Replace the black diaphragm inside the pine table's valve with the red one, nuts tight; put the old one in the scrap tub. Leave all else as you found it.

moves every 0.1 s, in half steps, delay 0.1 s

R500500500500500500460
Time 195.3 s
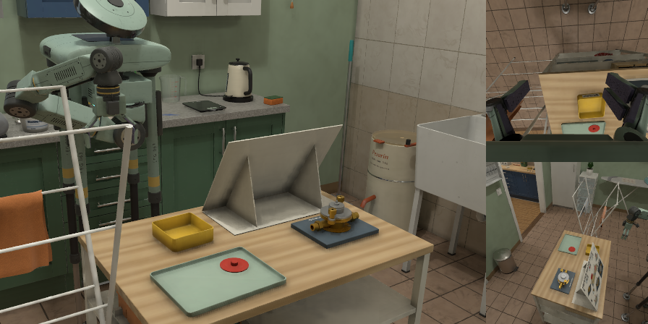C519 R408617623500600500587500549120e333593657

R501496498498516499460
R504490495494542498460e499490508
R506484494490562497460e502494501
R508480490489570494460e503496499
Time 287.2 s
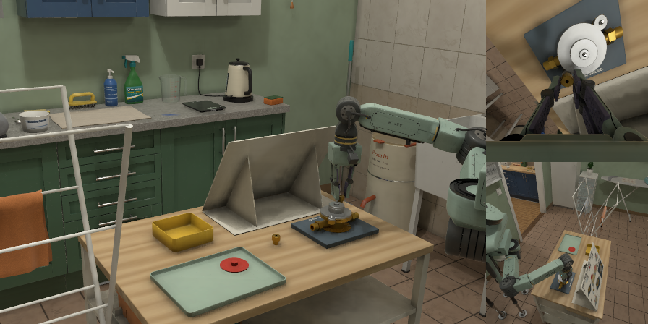C519 R577647617500600500403500474021e662605593

R501500498500380500500
R501500498500388500500
R501500498498428499500
hold
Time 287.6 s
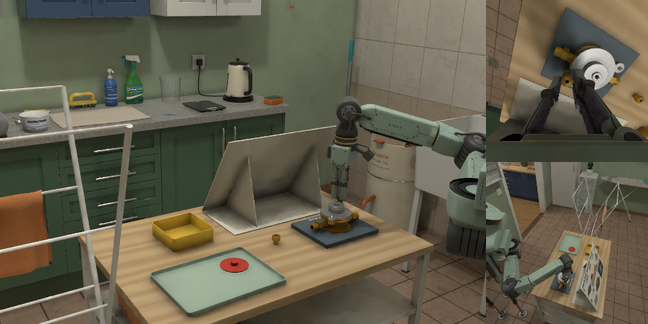C519 R577647617500600500454500411021e661609594

R501500498500496500500
hold
hold
R500500500498500499510
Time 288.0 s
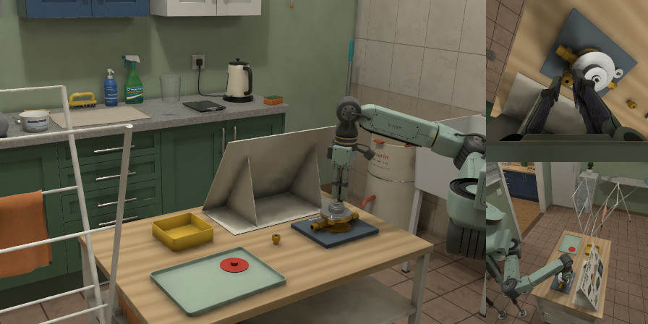C519 R577647617500600500459500409021e661610595

R500500500498500499507
R500500500500502500500
hold
R500500500500508500500
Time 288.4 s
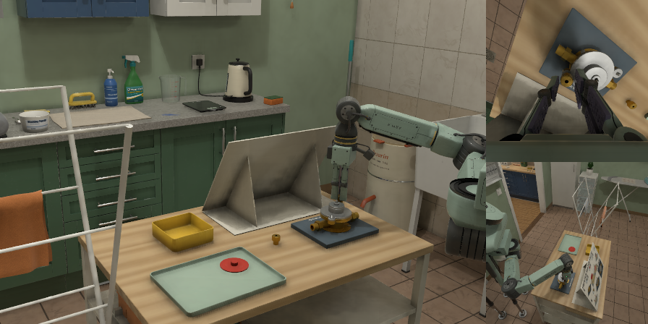C519 R577647617500600500458500409028e661610595

R500500500500548500500e504480493
R500500500500592500500
R502500501500612500500
R500500500500616500500
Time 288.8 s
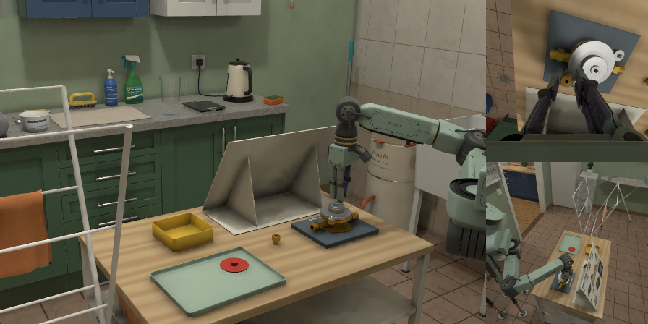C519 R577648617500600500423500436028e662606594

R500500500500616500500
R500500500500618500500
R500500500500614500500
R500500500500616500500
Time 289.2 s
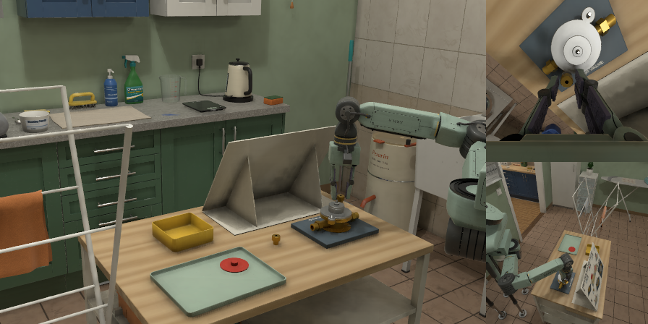C519 R577648617501600500404501528028e662598591

R500498500499616502500e502488494
R500500500501618503500
R500500500502614501500e502504501
R501500498500616500500
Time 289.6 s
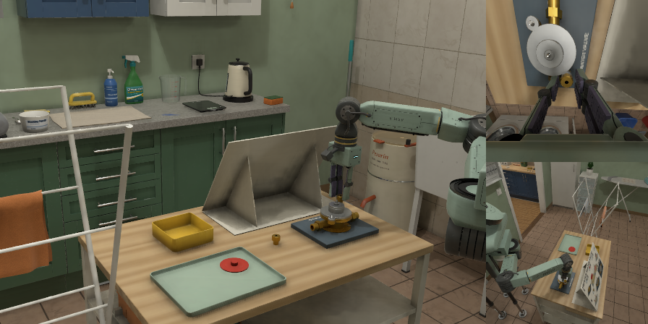C519 R577648617500600501450499587028e662595589

R500500500500616500500e501510504
R500498500500614500500
R500500500499614502500e499504502
R500500500500616500500e500500500
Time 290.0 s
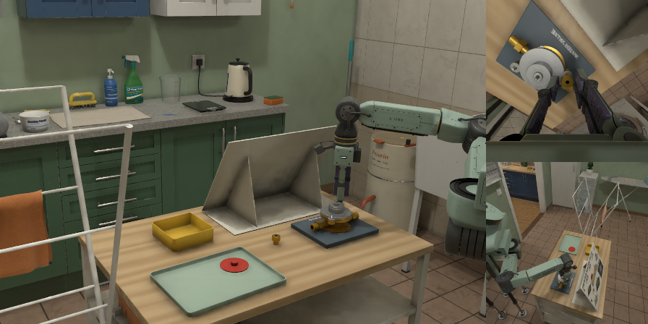C519 R577647617500600500543500590028e662596590

R500502500500616500500e500500500
R499500502500616500500e498498499
R500500500500618500500e500502500
R500500500500618500500e499504502
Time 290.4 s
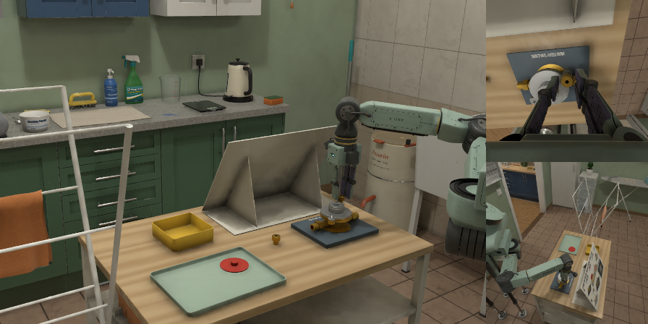C519 R577648617500600500593500536028e662596590

R500500500500616500500e501494498
R500500500500606500500e499502502
R500500500500570500500
hold
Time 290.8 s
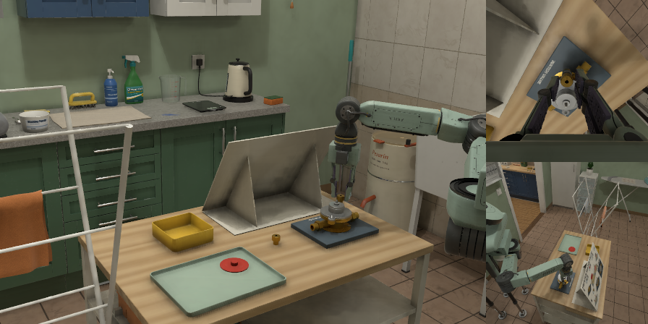C519 R577648617500600500591500458028e662596590

hold
hold
R500500500500500500489
hold
hold
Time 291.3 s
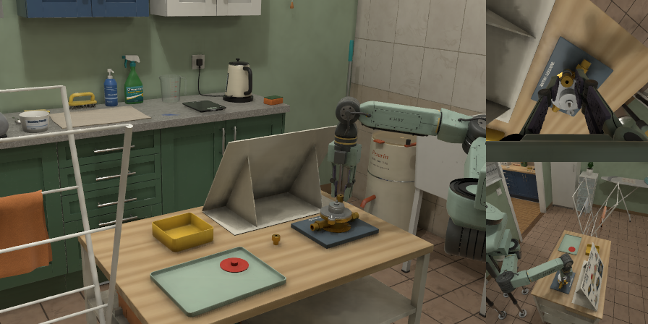C519 R577648617500600500589500454026e662596590

hold
hold
hold
R501500498500474500500
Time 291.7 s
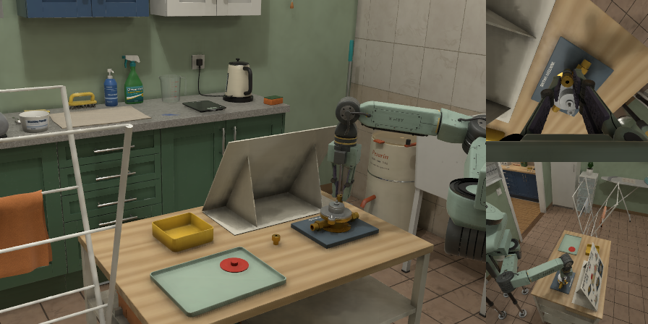C519 R577648617500600500589500454021e662596590

R501500498500428500500
R500500500500396500500e499538515
R500500500500384500500
R500500500500384500500
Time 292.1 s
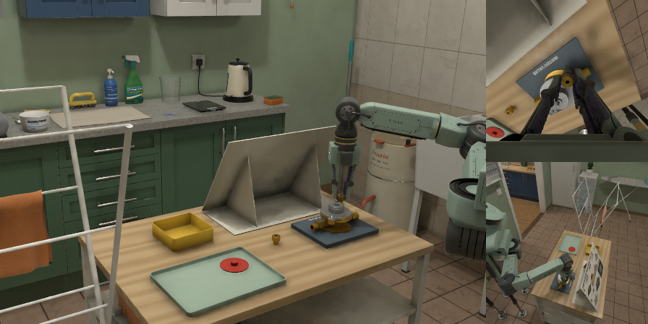C519 R577648617500600500600500509021e662600591

R500500500500384500500e498522508
R500500500500384500500e500502500
R500500500500384500500
R500500500500386500500e501494498
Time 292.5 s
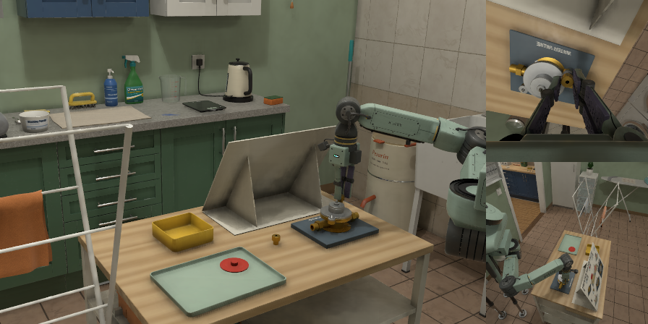C519 R577648617500600500558500581021e662605593

R500500500500384500500
R500500500500384500500e499504502
R499500502500382500500e501494498
R499500502500384500500
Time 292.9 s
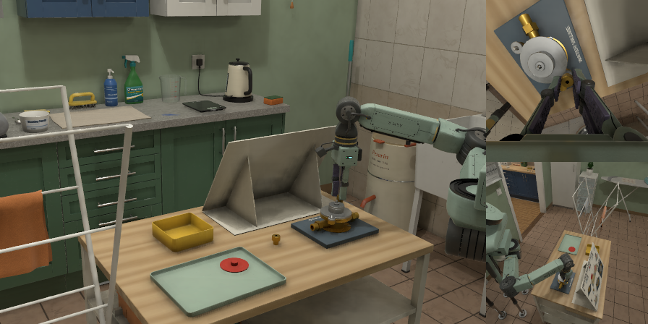C519 R577648617500600500466500594021e662605593

R499500502500384500500e500500500
R497500501500382500500e501494498
R498500499500382500500
R498500499500382500500e501494498
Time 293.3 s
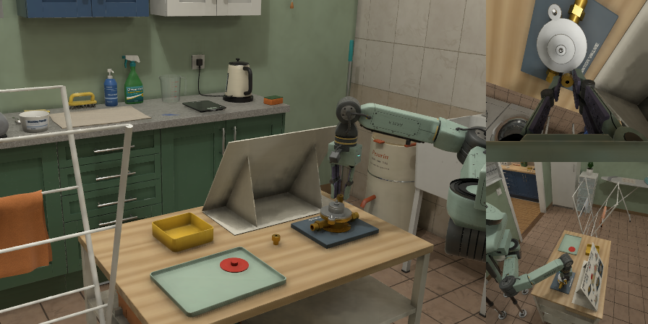C519 R577648617500600500410500544021e662605593

R498500499500386500500
R498500499500382500500e498496499
R498500499500382500500e499492497
R498498499500384500500
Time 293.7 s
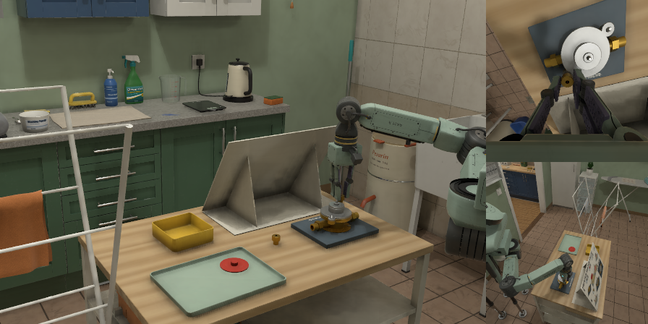C519 R577648617500600500408500460021e662605593

R498494499500384500500
R498494499500410500500
R500498500500456500500
R500500500
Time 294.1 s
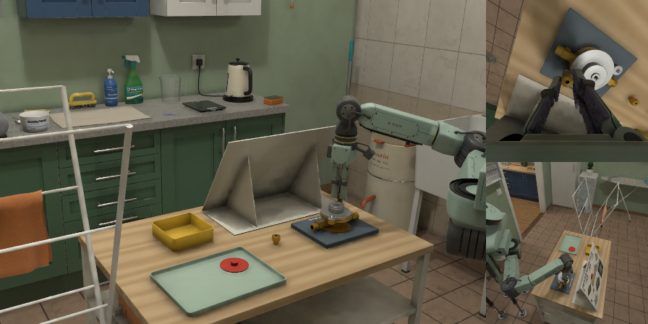C519 R577647617500600500457500409021e661608594

hold
hold
R500484500500502500500
R497466497500506500500
R489446484500522500500
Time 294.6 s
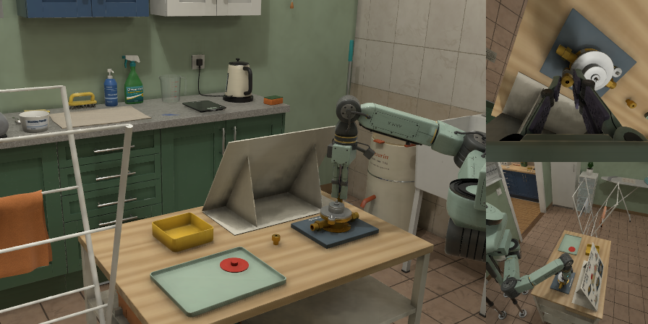C519 R576645617500600500458500409021e660607594

R475436467500540500500
R450450440500552500500e463442492
R429474414498558499500
R420502402498562499500
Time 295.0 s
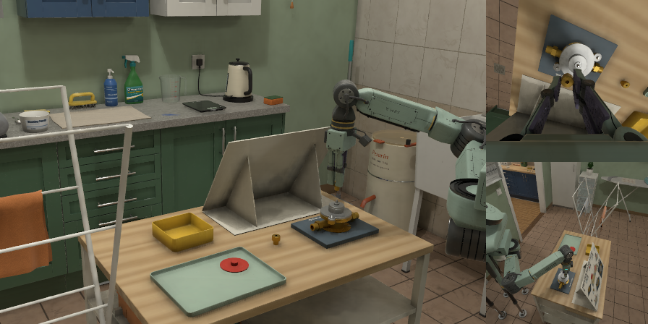C519 R571634610500600501436500423021e656598593

R419520400499564502500
R419530400499568502500e430490509
R418534402499570502500e419512518
R417538399499572502500e409516515
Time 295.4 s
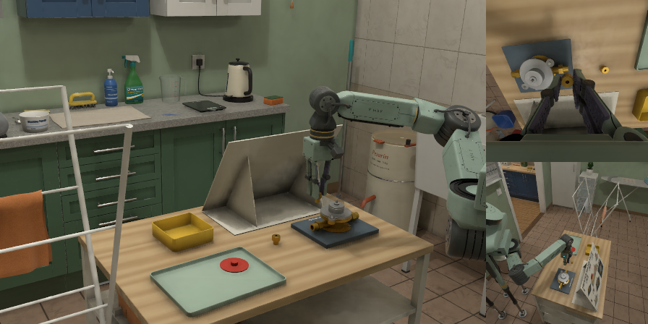C519 R554637589501600501408501461021e642591593

R417536399499570502500e402520510
R419534400499568502500e399512501
R419536400499568502500e392516494
R420538402499564502500e393516486
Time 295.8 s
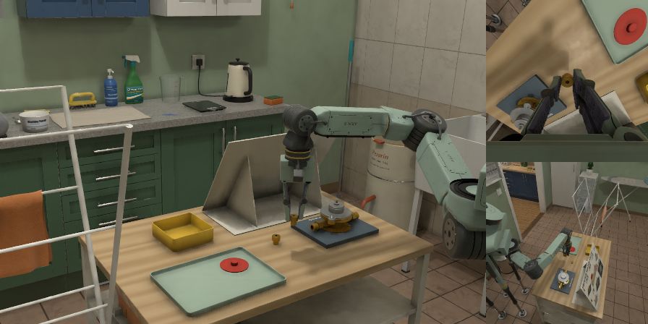C519 R534646564501600501402501518021e615595594

R420542402499562502500e390532483
R429546414499556502500e402530479
R439550428499548502500
R462548454499530502500
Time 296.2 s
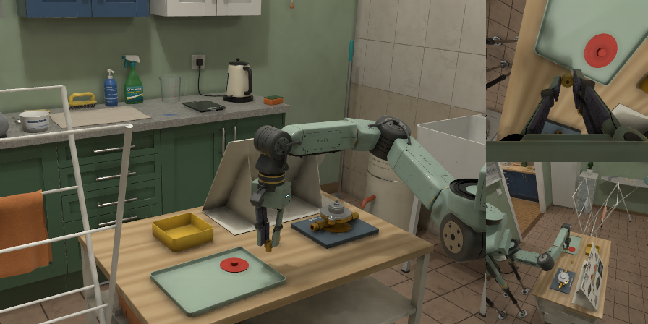C519 R518655545501600500419501558021e593600589

R483540482499514502500
R496528499
R500518500
R500508500
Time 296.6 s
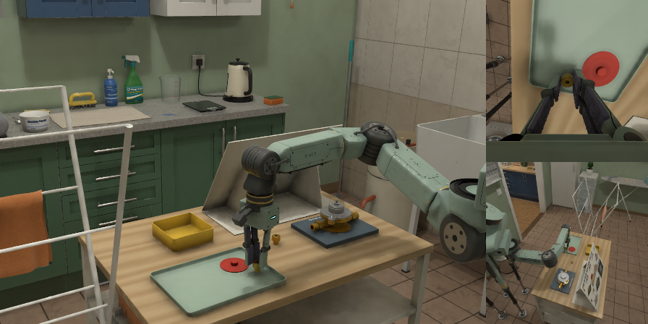C519 R514663540500600500425500566021e590602589

hold
hold
R500502500500500500532
hold
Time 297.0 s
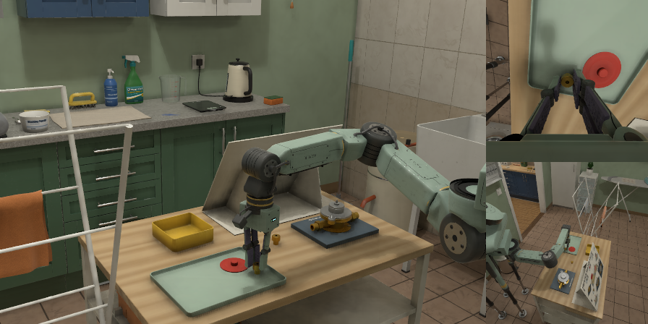C519 R514663540500600500425500566023e590602589

hold
hold
hold
hold
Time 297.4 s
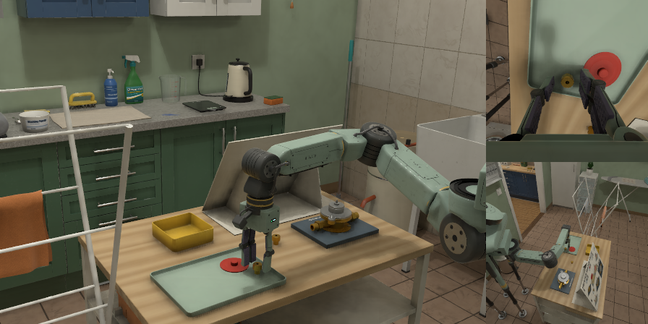C519 R514664540500600500425500566050e590602589

hold
hold
R499492502
R501478503
R510464509503510505500
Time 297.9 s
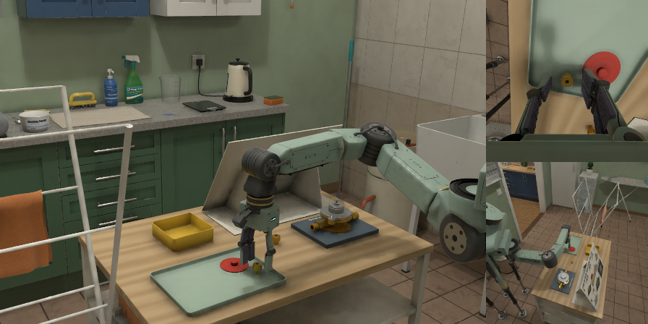C519 R514661541500600500425500566053e591601589

R524454523508526513500e543488516
R546454545512544523500e579494530
R568460568511556531500e623484536
R583464586510564539500e660480531
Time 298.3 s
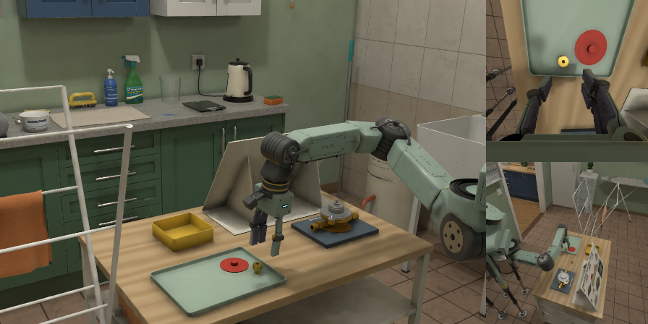C519 R524652550485598509449484585053e608598594

R585468587507566542500
R585472587501568542500
R586470591495570541500
R584470591489570532500
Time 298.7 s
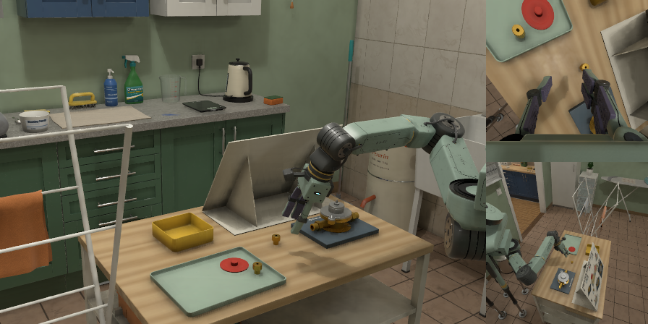C519 R540646567465591523496474597053e636597596

R582470592488570525500
R582470592486570518500
R580470591484568511500
R576476588483564507500
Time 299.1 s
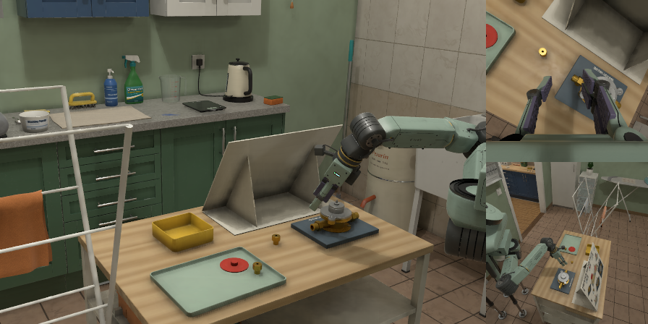C519 R560639589465587534554489583053e668601589

R571484584485562506500
R557506565490552505500
R536534543494540504500
R517544520499524504500e510518501
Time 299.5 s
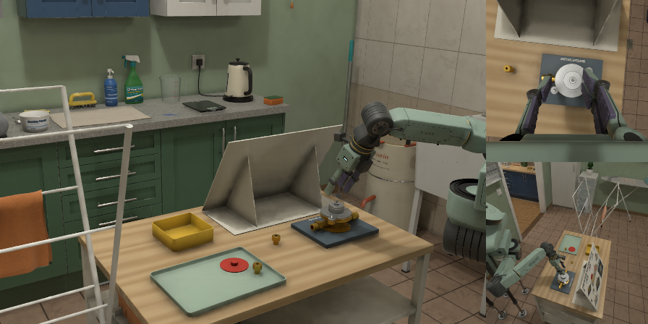C519 R572638602473589538580499560053e676601585

R506536508499512502500
R500520500
hold
R500502500
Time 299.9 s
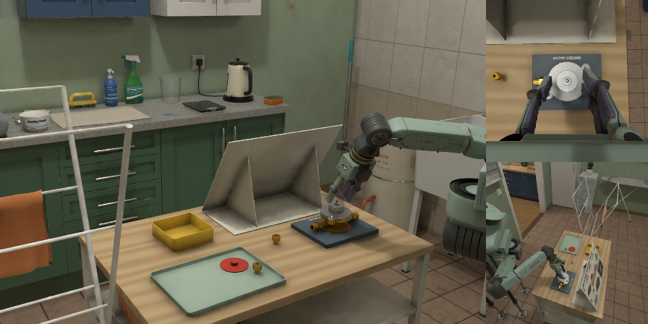C519 R573645603475589539585500553053e677604585

hold
R500500500
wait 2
R499512502
R499524502
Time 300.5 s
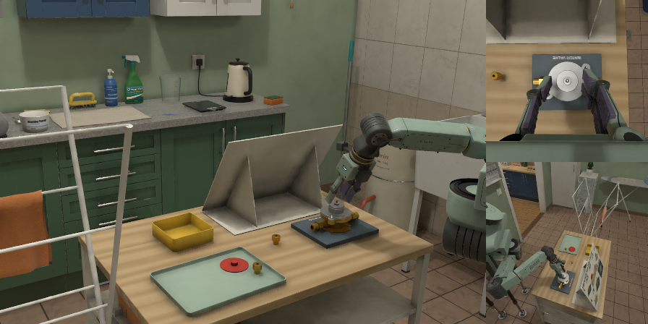C519 R573646604476589539585500553053e677604585

R500526500
R500520500
R500514500
R500510500
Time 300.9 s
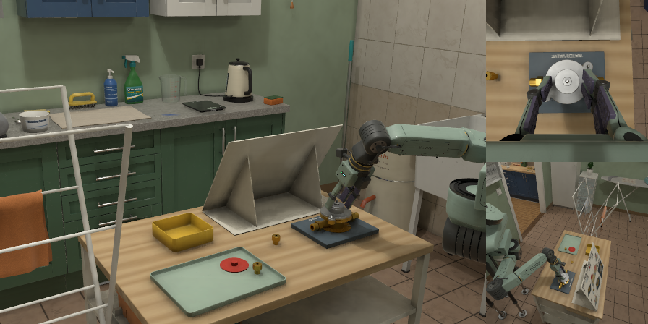C519 R573650604476589539585500553053e677606585

hold
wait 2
R500500500500500500460
R500500500500500500460
R500500500500500500460
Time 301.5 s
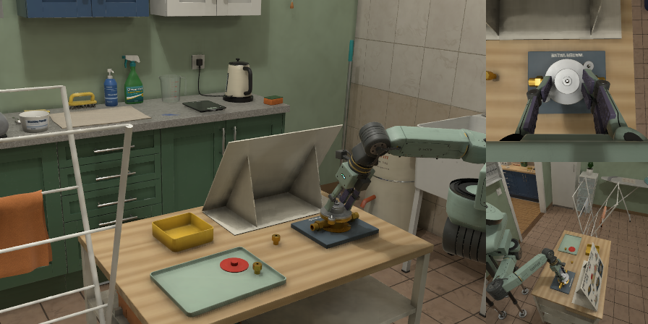C519 R573651604475589539585500553051e677607586

R500500500500500500460
R500500500500500500490
R500500500500500500490
R500500500500500500490
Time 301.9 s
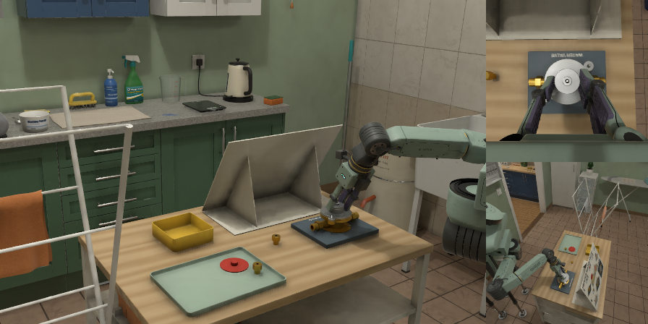C519 R573651604475589539585500553043e677607586

hold
R500492500
R500478500
R500460500
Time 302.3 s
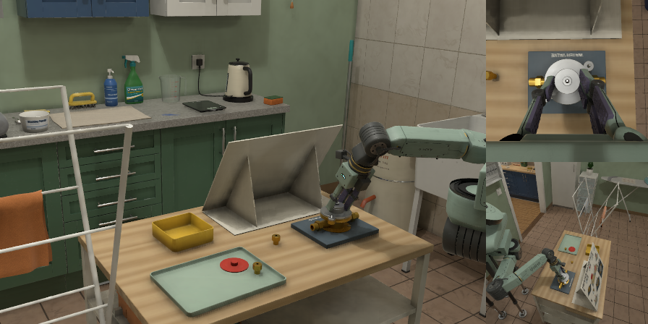C519 R573650604475589539585500553043e677607585

R501446498
R490442491500498500500
R469446477500492500500
R445462457499486497500
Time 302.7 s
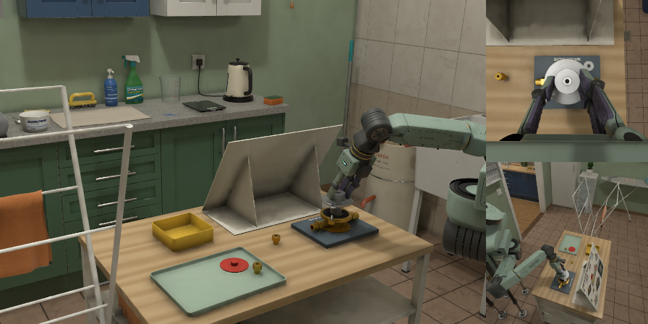C519 R572640603475589539584500554043e676602585

R419482438499480497500
R406502427499478497500e404484536
R400514421497476497500e388512548
R403520422496474499500e388518539
